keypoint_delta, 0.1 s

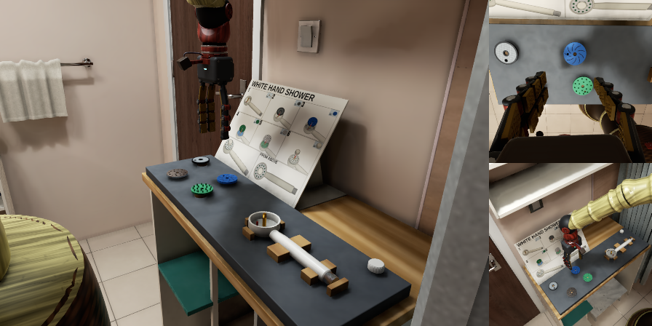R -70 242 864, 0 100 -2, 58 -2 -82, 74. Camera 422, 1 36 93, 100 -2 0

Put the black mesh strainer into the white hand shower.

R477522553501499503501501503
